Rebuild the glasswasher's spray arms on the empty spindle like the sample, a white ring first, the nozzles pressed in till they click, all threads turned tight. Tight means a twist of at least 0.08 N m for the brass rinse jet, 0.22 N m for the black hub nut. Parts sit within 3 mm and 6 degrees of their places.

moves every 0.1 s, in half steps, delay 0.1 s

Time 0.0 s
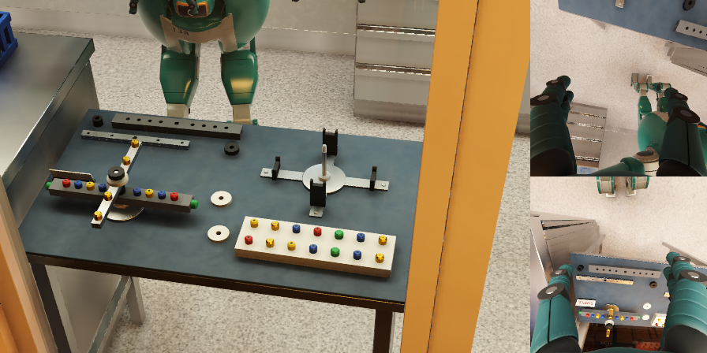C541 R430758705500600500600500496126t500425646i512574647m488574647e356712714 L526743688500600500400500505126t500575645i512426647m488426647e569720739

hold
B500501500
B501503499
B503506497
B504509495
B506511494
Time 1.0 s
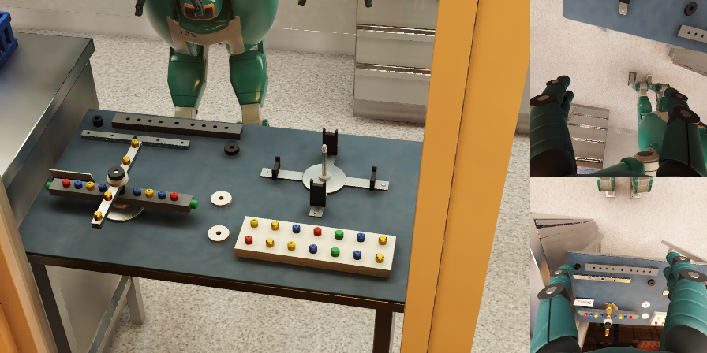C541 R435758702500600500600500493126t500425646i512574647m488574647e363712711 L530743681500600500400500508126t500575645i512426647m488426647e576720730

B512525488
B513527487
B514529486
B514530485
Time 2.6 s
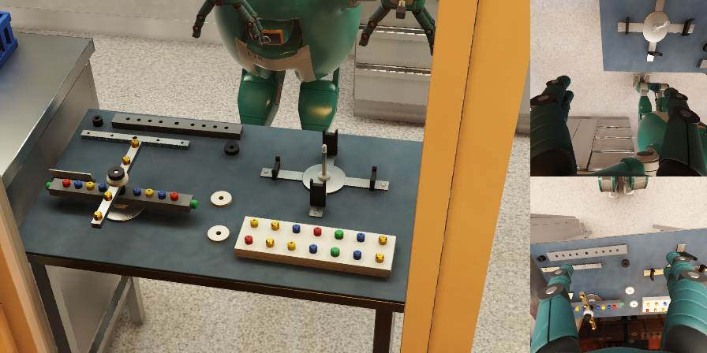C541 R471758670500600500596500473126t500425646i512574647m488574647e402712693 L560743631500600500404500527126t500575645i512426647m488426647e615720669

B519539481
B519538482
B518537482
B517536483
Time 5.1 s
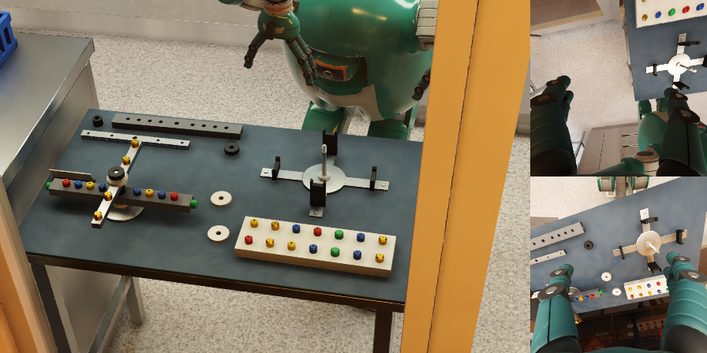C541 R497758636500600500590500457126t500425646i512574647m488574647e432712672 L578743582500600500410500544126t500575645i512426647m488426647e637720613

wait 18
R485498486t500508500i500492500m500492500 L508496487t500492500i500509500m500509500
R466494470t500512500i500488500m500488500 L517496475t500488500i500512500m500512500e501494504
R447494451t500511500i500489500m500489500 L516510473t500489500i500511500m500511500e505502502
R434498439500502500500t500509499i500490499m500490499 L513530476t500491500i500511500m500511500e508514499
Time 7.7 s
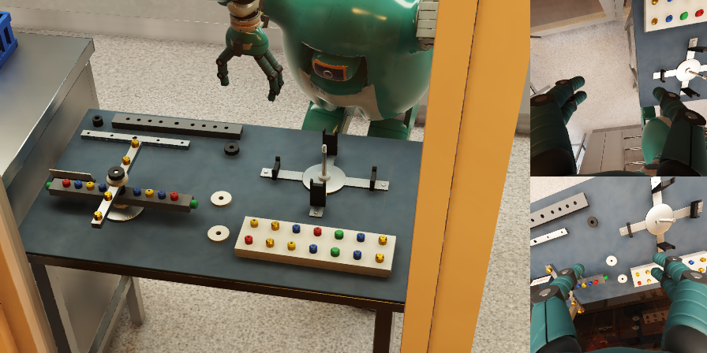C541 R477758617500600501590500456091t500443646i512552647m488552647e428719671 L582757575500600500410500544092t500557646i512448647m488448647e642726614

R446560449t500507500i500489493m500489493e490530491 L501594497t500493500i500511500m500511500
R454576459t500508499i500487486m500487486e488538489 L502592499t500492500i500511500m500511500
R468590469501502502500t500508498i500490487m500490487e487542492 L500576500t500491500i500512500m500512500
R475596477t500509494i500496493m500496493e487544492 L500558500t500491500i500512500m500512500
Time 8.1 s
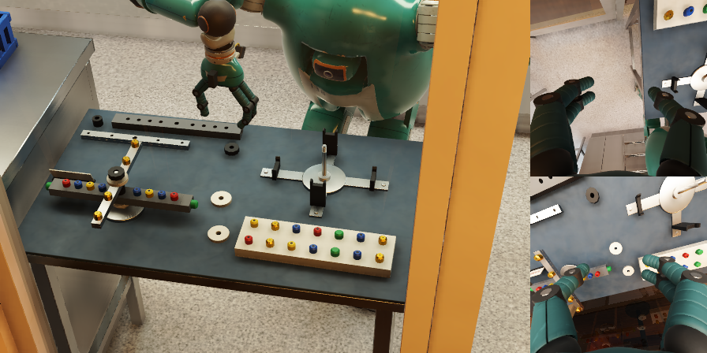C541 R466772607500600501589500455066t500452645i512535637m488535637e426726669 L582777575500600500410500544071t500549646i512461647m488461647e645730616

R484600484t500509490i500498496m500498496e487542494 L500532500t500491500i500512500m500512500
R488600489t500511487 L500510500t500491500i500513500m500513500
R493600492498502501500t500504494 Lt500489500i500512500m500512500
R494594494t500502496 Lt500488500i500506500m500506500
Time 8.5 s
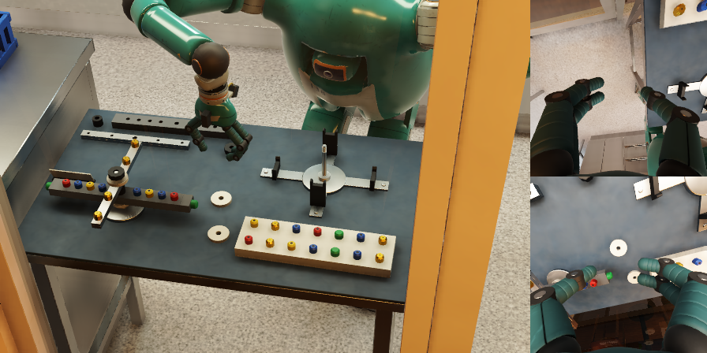C541 R462793604500600501589501454049t500465634i512531631m488531631e423736667 L582783575500600500410500544045t500538646i512476647m488476647e646731616

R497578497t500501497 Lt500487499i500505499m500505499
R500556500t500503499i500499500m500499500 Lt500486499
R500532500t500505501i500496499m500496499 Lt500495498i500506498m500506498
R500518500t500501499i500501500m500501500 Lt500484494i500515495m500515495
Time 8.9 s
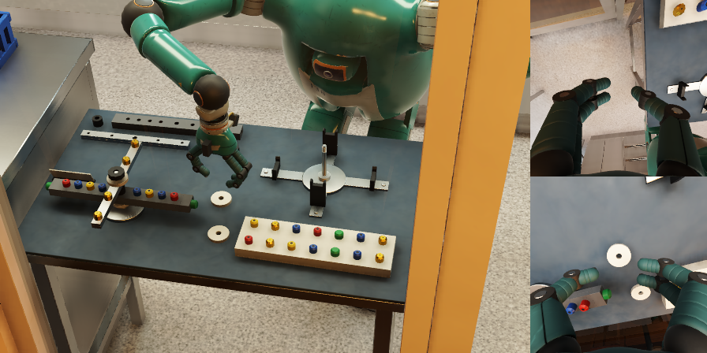C541 R462808603500600500589501454047t500467631i512531631m488531631e422743666 L582782575500600500410500544024t500522645i512482646m488482646e646731616

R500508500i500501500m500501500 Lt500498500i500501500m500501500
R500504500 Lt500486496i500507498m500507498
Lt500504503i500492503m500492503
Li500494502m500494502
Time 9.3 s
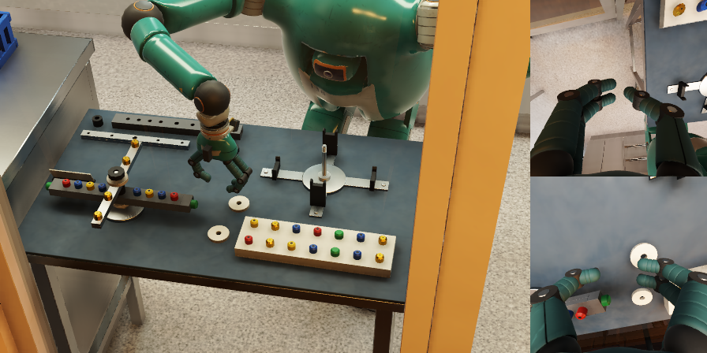C541 R462810603500600500589500454046t500467630i512531630m488531630e422743666 L582782575500600500410500544006t500512642i512489644m488489644e646731616

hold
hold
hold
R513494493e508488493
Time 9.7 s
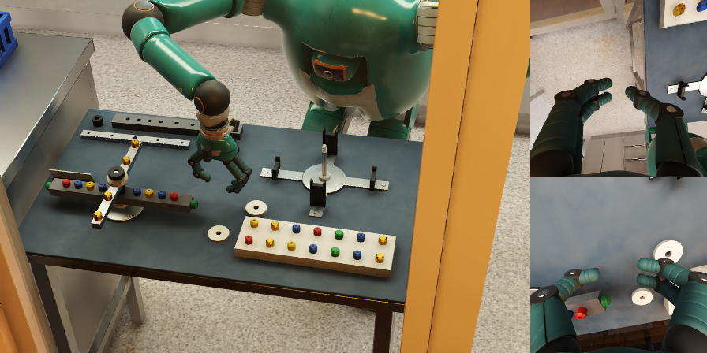C541 R462810603500600500589500454046t500467630i512531630m488531630e422743666 L582782575500600500410500544019t500519645i512483646m488483646e646731616

R527490486
R545490478
R554498472500502500500
R548502474
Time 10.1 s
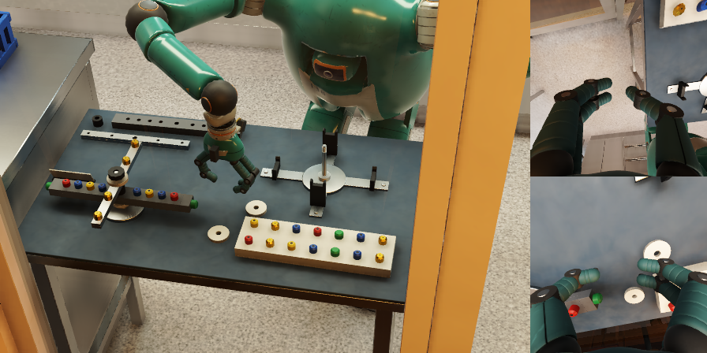C541 R469808600500600500589500454046t500467630i512531630m488531630e428742660 L582782575500600500410500544019t500519645i512483646m488483646e646731616

R536504483
R520504491
R509506495
hold
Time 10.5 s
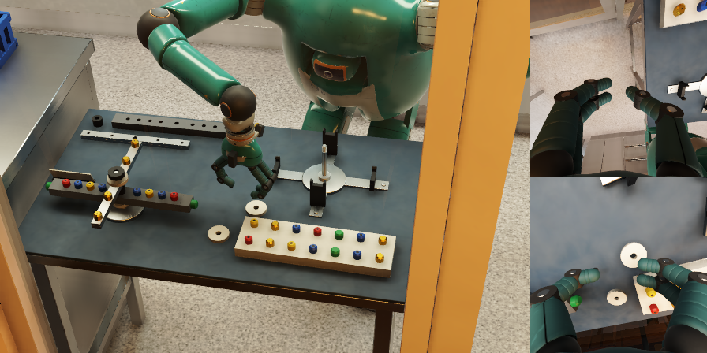C541 R475809596500600500588500453046t500467630i512531630m488531630e432743657 L582782575500600500410500544019t500519645i512483646m488483646e646731616

R500504500
hold
hold
hold
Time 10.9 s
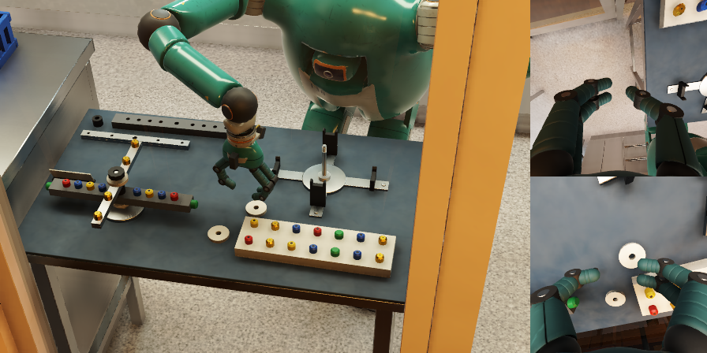C541 R476810596500600500588500453046t500467630i512531630m488531630e432743657 L582782575500600500410500544019t500519645i512483646m488483646e646731616

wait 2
R513494495
R524490489
R526496489500498500500
R520504491
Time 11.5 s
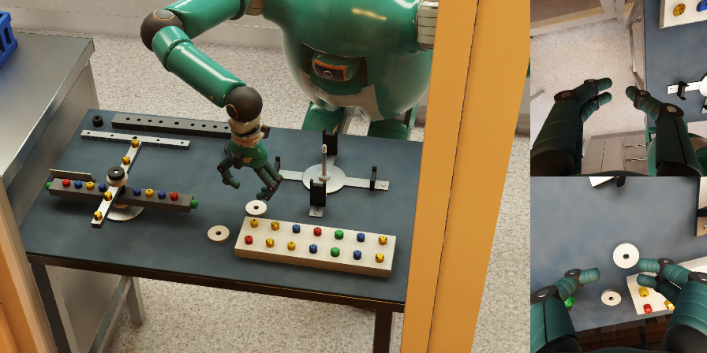C541 R479808595500600500588500453046t500467630i512531630m488531630e434743655 L582782575500600500410500544019t500519645i512483646m488483646e646731616

R511506494
R504506499
hold
R500504500
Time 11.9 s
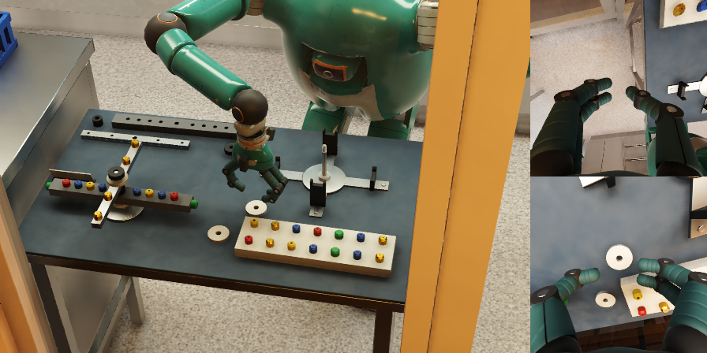C541 R481810594500600500589500454046t500467630i512531630m488531630e436744654 L582782575500600500410500544019t500519645i512483646m488483646e646731616

hold
hold
hold
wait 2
R500522500
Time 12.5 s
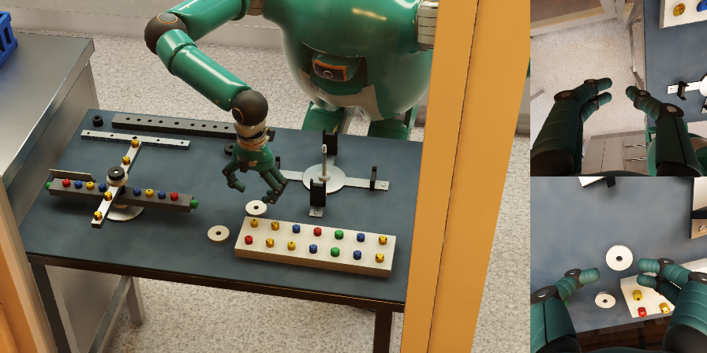C541 R481810594500600500589500454046t500467630i512531630m488531630e436744654 L582782575500600500410500544019t500519645i512483646m488483646e646731616

R500542500e499518498
R498552501e502520495
R500546500t500503499i500496500m500496500
R500530500500500500500t500504499i500495500m500495500
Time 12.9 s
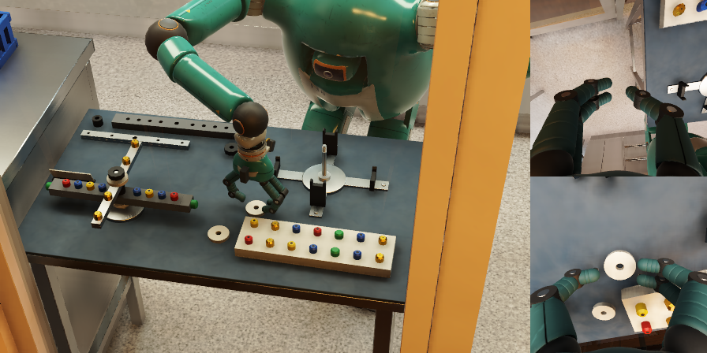C541 R481819594500600500589500454045t500468630i512530630m488530630e436748653 L582782575500600500410500544019t500519645i512483646m488483646e646730616

R500516500t500504500
R500504500t500506500i500495500m500495500
R500502500t500501500i500499500m500499500
Rt500502499i500498499m500499499
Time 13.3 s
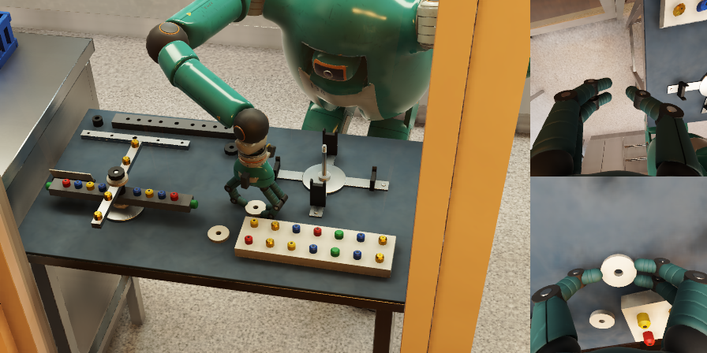C541 R481821594500600500589500454039t500471629i512527630m488527630e436749653 L582782575500600500410500544019t500519645i512483646m488483646e646731616

Rt500504499i500497499m500497499
R500500500t500505498i500496498m500496498
R500490500i500496499m500496499
R500474500t500505499i500495499m500495499
R503450501
R508428504
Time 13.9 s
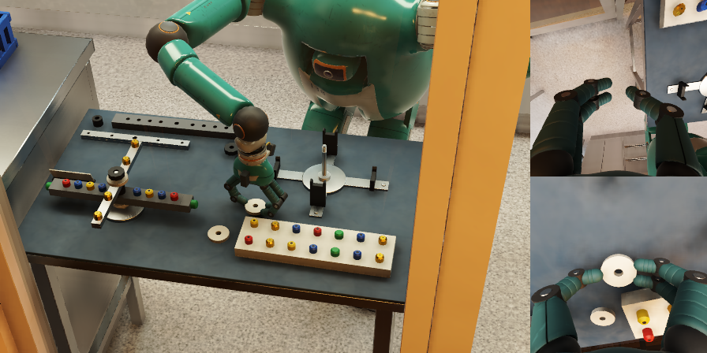C541 R481818594500600500589501454037t500472629i512526630m488526630e436747653 L582782575500600500410500544019t500519645i512483646m488483646e646731616

R520410510e504448505
R532406518e510442505
R553418530
R573436538
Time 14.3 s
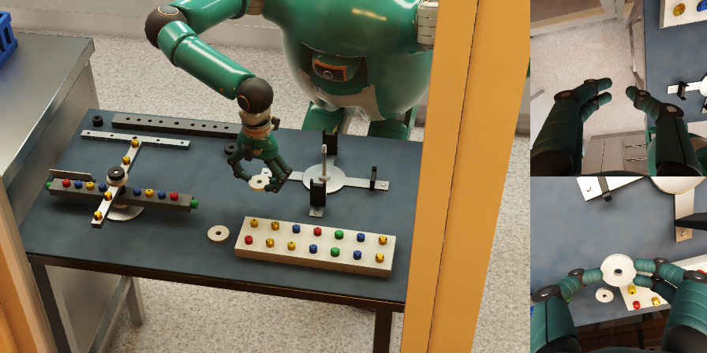C541 R486799597499600500589500454037t500471630i512526631m488526630e438736654 L582782575500600500410500544019t500519645i512483646m488483646e646731616

R586462546
R592482550
R595498553e540482482
R594500550
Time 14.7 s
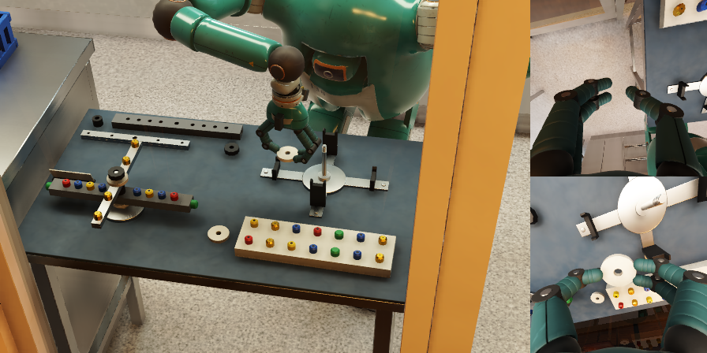C541 R504792607499600500589501454037t500471630i512526631m488526630e445731651 L582782575500600500410500544019t500519645i512483646m488483646e646731616

R573502540
R552504528
R529506515
R513508506
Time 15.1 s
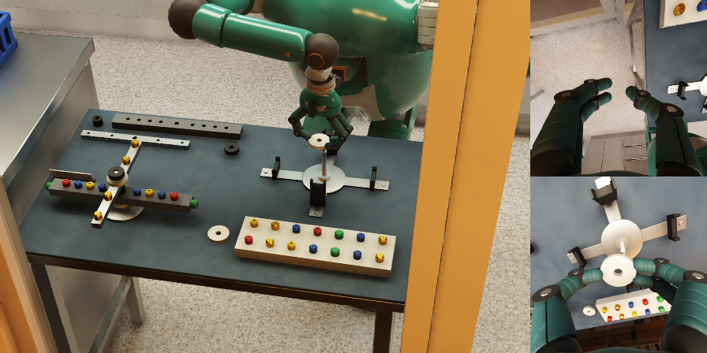C541 R519792615499600500589501454037t500471630i512526631m488526630e452730648 L582782575500600500410500544019t500519645i512483646m488483646e646731616

R503506501
hold
hold
hold
hold
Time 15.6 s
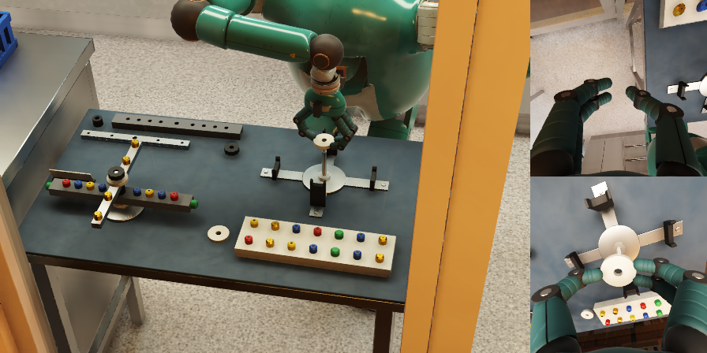C541 R519793616500600500589501454037t500471630i512526631m488526630e452731648 L582782575500600500410500544019t500519645i512483646m488483646e646731616

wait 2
R500508500503500501500
R502518499504500505500
R502524499
R502528499
R500544500
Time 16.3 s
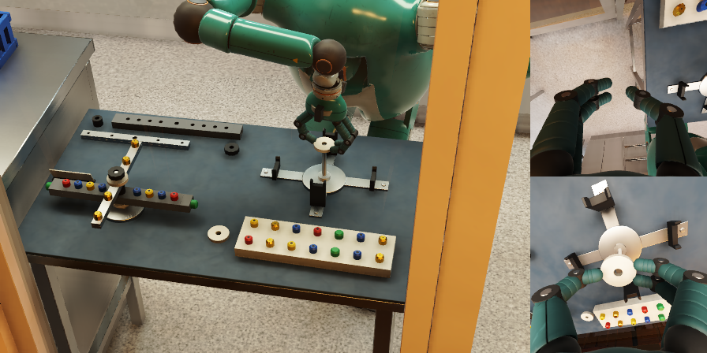C541 R520797616497600502589503454037t500471630i512526631m488526630e453733646 L582782575500600500410500544019t500519645i512483646m488483646e646731616

R500562500
R500572500e501534491
R500568500t500504498i500497499m500497499e502528493
R500552500t500502500i500499500m500499500
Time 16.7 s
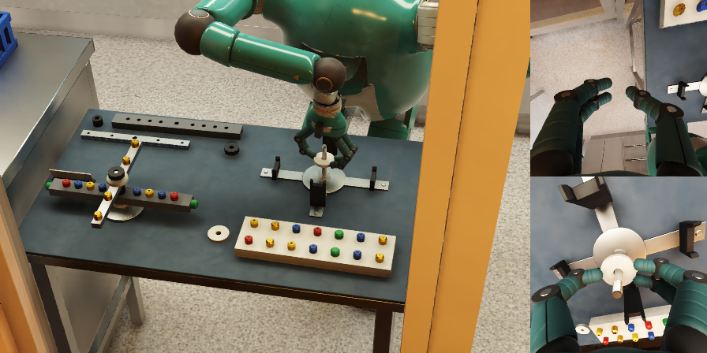C541 R520810616497600502589503454037t500471630i512526631m488526630e453740645 L582782575500600500410500544019t500519645i512483646m488483646e646731616

R500534500t500499500i500501500m500501500
R500516500t500498500i500502500m500502500
Rt500496500i500504500m500504500
Rt500496500i500504500
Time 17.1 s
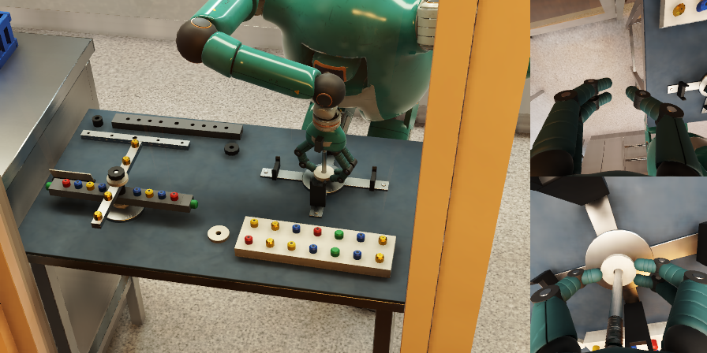C541 R520817616497600502589503454041t500470629i512528631m488528631e453743644 L582782575500600500410500544019t500519645i512483646m488483646e646731616

Rm500503500
R500496500t500499500m500502500
R500476500
R500450500
